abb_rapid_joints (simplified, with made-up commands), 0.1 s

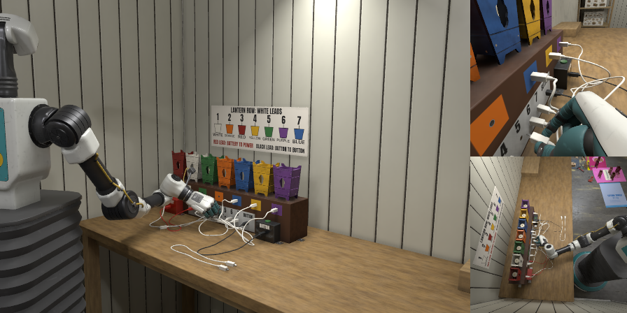R joints 29 10 59 -48 -78 135, 554 -474 56, 52 -38 -76, -50 -86 10, 0, tips 18 36 124, 16 58 126, 6 45 62, -10 43 56, -22 42 51. Torso joints 415. Base. Camera -1029 -895 530, 97 21 -14, 21 -98 0
MoveAbsJ [28.9,9.7,59.2,-47.8,-78.1,134.5], v10, fine, tool0;
g_MoveTo 0.4;
Set_thumb [18.4,35.9,124.5];
Set_index [15.8,57.7,125.7];
Set_middle [6.4,44.9,62.4];
Set_ring [-10.1,42.8,55.7];
Set_little [-21.7,41.6,51.0];
Set_torso [415.3];
Set_base [0.0,0.0,0.0];

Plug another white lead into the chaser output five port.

MoveAbsJ [28.7,9.8,57.5,-48.0,-76.7,135.9], v80, fine, tool0;
g_MoveTo 0.0;
Set_thumb [19.0,47.5,120.6];
Set_index [17.4,46.2,121.7];
Set_middle [6.4,44.7,63.1];
Set_ring [-10.3,43.1,55.2];
Set_little [-21.3,41.6,51.1];
